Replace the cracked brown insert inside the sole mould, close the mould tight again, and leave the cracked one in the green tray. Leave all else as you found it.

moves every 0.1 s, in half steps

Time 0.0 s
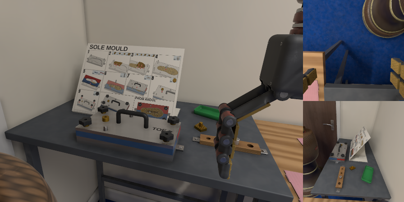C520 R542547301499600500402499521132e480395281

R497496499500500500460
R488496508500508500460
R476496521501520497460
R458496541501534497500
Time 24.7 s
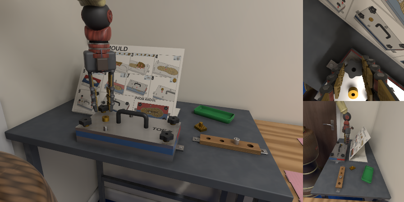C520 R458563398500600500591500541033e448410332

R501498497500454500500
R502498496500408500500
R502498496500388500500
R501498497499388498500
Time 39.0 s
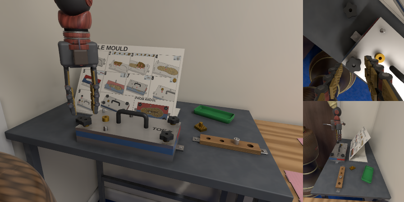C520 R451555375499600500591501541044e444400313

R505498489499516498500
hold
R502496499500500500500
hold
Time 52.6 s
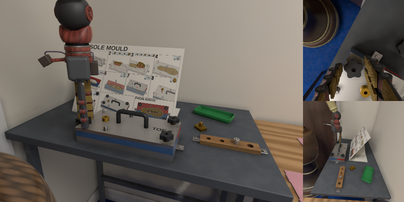C520 R451563374500600500483500598044e445404318

R501498497501612502500
R501496497500612500500
R502496499500612500479
R502496499501612502500
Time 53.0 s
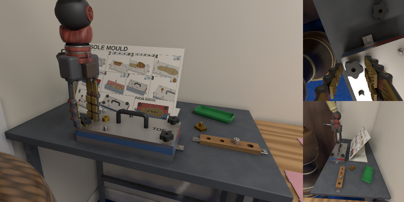C520 R451563374500600500562500579044e445404318

R501498497501604502500
R501498497500566500500
hold
R502496499
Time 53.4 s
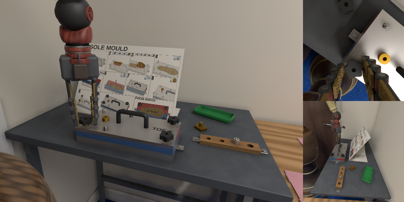C520 R451563374500600500592500539035e445404318

hold
hold
hold
R501496497500454500500
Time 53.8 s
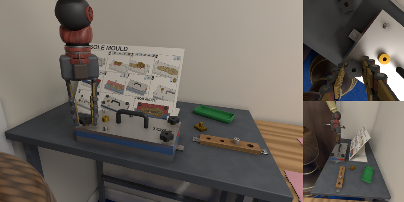C520 R451563374500600500592500539033e445404318

R501496497500408500500
R501496497500390500500
R502496499500388500500
R502496499502388499500
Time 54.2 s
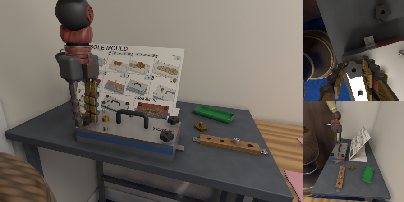C520 R451563374500600500540501591033e445404318

R502496499502388499500
R502496499502388499500
R502496499502388499500
R502496499502388499500
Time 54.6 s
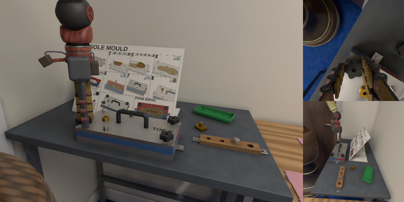C520 R451563374500600499459500591033e445404318

R502496499502388499500
R502496499500388500500
R500496500500388500500
R500496500502388499500
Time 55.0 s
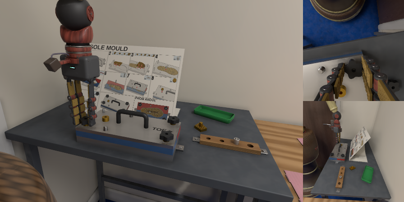C520 R452563374500600499405500531033e445404318

R500496500502388499500
R500496500500388500500
R500496500500388500500
R500496500502388499500
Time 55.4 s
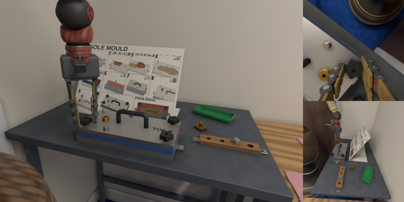C520 R452563374500600499413500450033e445404318

R499496498502388499500
R499496498502388499500
R499496498502388499500
R499496498502388499500
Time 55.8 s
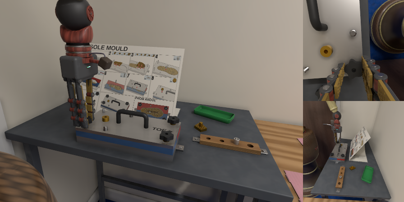C520 R452563374500600499479499402033e445404318

R499496498502388499500
R499496498502388499500
R499496498502394499511
R501496497502432499500
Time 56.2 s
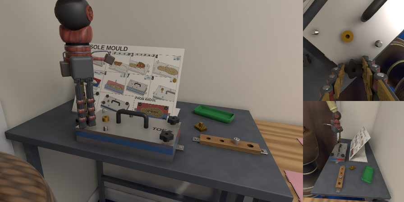C520 R452563374500600500557499418033e444404318

R501496497501472502500
R501496497501492502500
hold
hold
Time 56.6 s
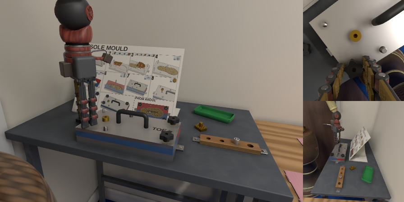C520 R451563374500600500567500426040e444404318

hold
hold
hold
R502498499500546500500
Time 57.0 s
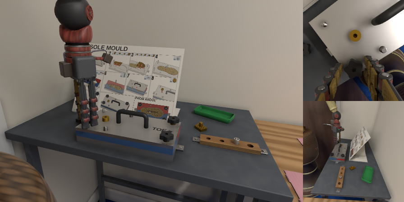C520 R451563374500600500564500424044e444404318

R501498497500594500500
R501496497500612500500
R501496497500612500500
R502496499501612502500
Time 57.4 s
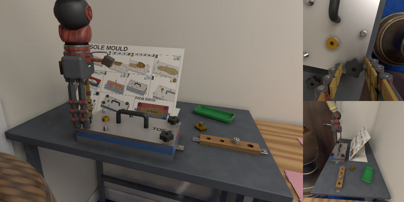C520 R451563374500600500488500401044e444404318

R503498498501612502500
R503498498500612500500
R501498497500612500500
R501496497500610500500
